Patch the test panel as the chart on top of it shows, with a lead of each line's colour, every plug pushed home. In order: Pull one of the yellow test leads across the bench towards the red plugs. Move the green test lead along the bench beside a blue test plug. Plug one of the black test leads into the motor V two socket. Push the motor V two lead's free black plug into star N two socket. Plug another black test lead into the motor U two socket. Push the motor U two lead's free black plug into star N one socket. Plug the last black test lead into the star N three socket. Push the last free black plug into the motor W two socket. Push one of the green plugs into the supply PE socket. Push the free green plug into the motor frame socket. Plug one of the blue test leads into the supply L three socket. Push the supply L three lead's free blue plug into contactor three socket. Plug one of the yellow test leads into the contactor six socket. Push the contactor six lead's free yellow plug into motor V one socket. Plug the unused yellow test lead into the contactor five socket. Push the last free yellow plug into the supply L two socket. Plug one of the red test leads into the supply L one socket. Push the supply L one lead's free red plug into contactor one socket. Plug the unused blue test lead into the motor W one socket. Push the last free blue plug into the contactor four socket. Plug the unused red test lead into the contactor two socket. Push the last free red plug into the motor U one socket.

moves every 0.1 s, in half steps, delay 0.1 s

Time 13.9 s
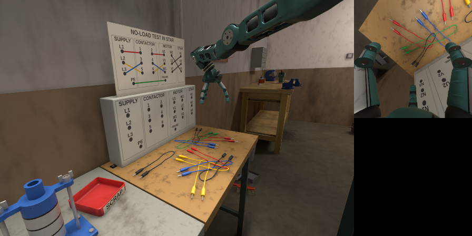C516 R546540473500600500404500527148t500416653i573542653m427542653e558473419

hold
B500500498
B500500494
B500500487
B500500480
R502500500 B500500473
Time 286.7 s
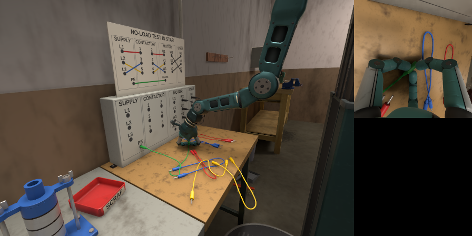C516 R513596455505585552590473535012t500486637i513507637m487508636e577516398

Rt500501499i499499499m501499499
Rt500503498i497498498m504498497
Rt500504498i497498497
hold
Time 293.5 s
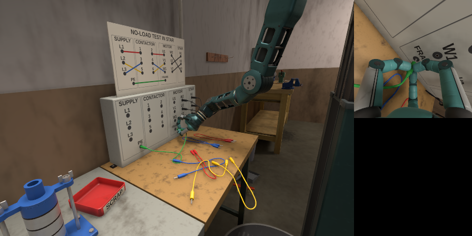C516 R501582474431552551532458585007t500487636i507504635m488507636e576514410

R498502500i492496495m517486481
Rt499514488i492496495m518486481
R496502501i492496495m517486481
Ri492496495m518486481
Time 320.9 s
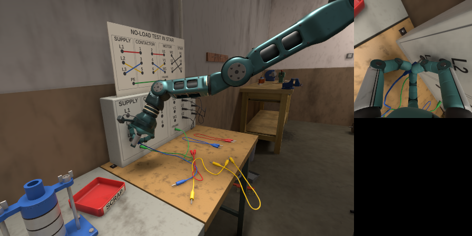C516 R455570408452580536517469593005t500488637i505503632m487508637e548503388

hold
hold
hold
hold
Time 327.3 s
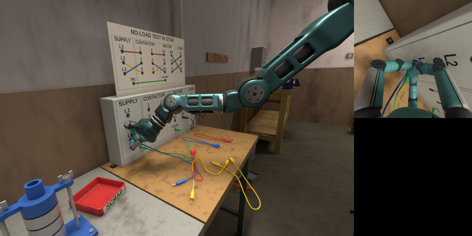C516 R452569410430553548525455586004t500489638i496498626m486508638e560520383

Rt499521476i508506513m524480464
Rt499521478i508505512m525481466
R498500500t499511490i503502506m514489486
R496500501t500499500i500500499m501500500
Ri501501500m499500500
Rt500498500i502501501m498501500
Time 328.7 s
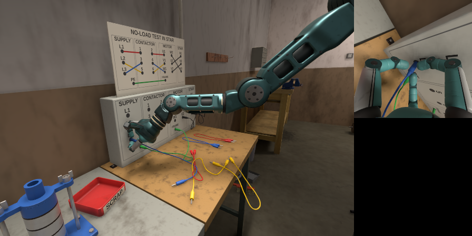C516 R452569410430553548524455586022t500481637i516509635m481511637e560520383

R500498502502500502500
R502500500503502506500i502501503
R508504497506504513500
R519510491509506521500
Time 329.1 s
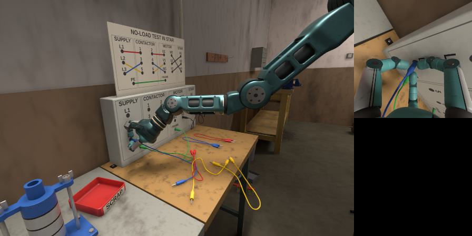C516 R452569410428548550528454584021t500482637i517510638m484510637e562522382

R524512487511506524500t500505500i495497499m505497500
R522508487511504522500i494496499
R513504494508502513500t500505500m505497500
Rt500504500i495497499m505497500
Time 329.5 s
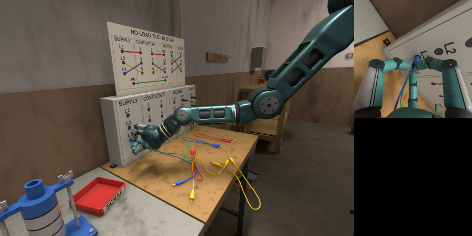C516 R456570408424535555537453580012t500486637i512507637m487507637e569528379

R500500500t500504499i495497499m505497499
Rt500505500i495497500m505497500
R498500502t500505500i495497500m505497500
R495500505t500505500i495497500m505497500
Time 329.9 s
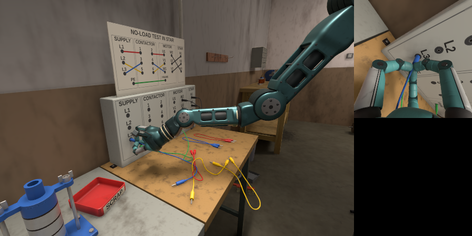C516 R456571408424534555537453580002t500490637i508504637m492505637e570529378

R491498509t500500499i494497499m503498499
R486498510t500505496i493496494m507496494
R482498514t500513491i484491485m516491485
R480498515t500519486i478487476m523487476
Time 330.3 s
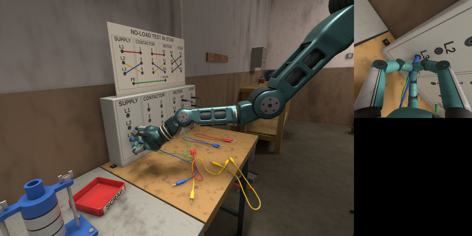C516 R455570408424534555537453580000t500492636i505503637m494504637e569528379

R479498517t500518486i477487475m524486475
R477496519
R477496519500502502500m523487477
Ri477487477
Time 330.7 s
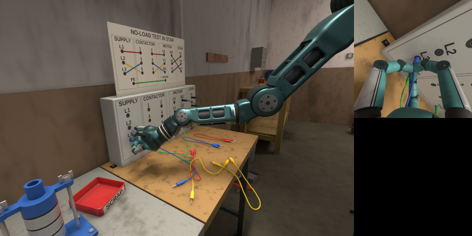C516 R455570409424534555537453580000t500493634i505503635m494503635e567527379

R479498519
hold
hold
R479498517
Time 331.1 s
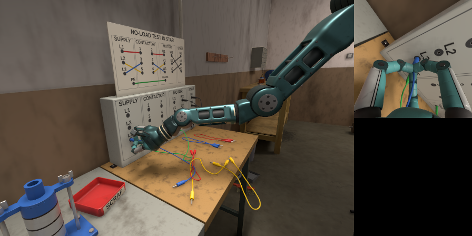C516 R454570409424534555537453580000t500493634i505503635m494503635e567527379

R486498514
R497500504
R506502499t500515489i480488480m521488480
R508500497t500505495i490495490m510494490
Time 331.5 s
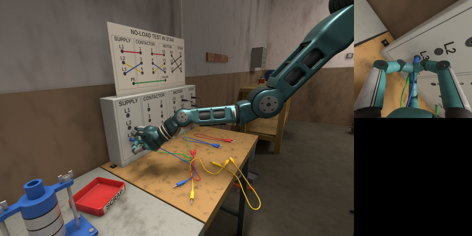C516 R455570409424534556538453580000t500493634i505503635m494503635e568528379

R506500497t500492501i506503499m495503499
R506500497t500486502i512507501m489507500
R507502495t500485503i514508502m488507501
R509500493t500491502
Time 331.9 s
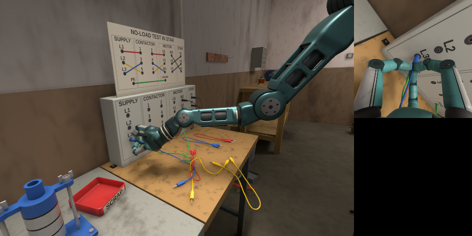C516 R457571408424534556538453580018t500481636i514508636m485508635e571530378

R511494491t500498500i504502501m496502501
R516486488t500501500
R521476483497500495500m501500500
R527466479490500486500
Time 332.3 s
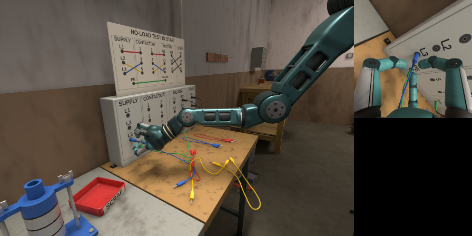C516 R459569406424534556537453580026t500479637i518511637m481511636e573531377

R531458478483500477500
R534458476481500473500i499500500
R533460478481500473500
R531460478481500473500
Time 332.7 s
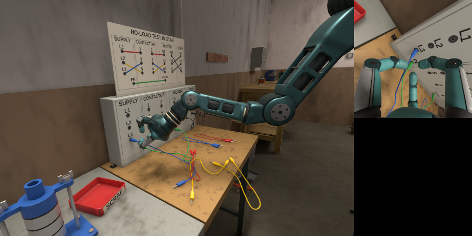C516 R467560400432554550529458586025t500479637i518510636m482510636e575533376

R525466481483500477500
R514482490
hold
hold
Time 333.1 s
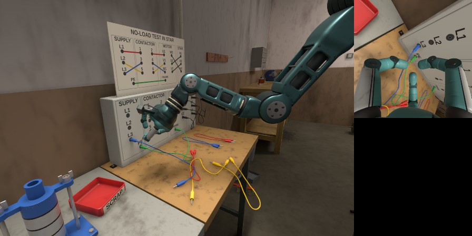C516 R470556397438564545525462589024t500479637i518510636m482510636e573531377

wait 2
R500498500
R500490500e498490500
R500474500e498474500
R500460500e498460500
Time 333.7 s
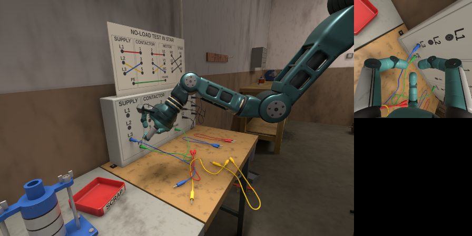C516 R470555398438564545525462589024t500479637i518510636m482510636e573531377

R502454500e498454500
R502458500e500454500
R500470500e500466500
hold
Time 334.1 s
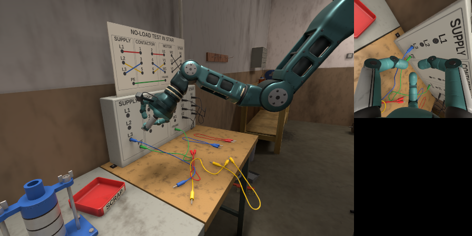C516 R470545398438564545525462589024t500479637i518510636m482510636e573520377

hold
hold
hold
hold
R517504492499488496500
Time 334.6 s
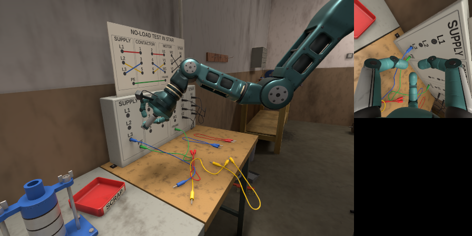C516 R470545398438564545525462589024t500479637i518510636m482510636e573520377

R535512483495472491500
R554530473493454489500
R563546468494442487500
R567558467496436485500
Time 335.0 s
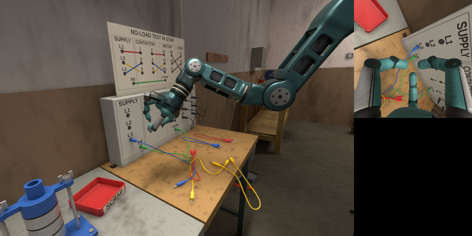C516 R478550393433569528502464593024t500479637i518510636m482510636e579524379

R565562467498436484500
R563568466498436482500
R561570466500438484500
R561574466505440491500
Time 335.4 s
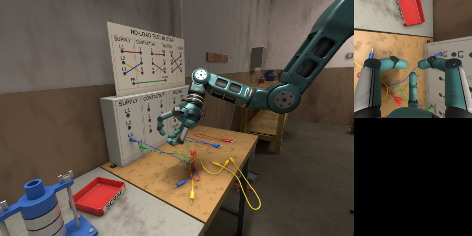C516 R490561386434576500462466586024t500479637i518510636m482510636e582525381

R561582468509442495500
R554588471511442493500
R544584476512444489500
R525564483506460485500
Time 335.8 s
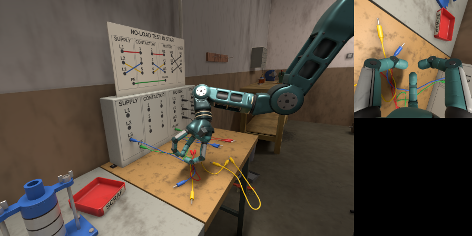C516 R502578379443580478429466561024t500479637i518510636m482510636e585526381

R509538493498478482500
R500516500
R500504502499498494500
hold
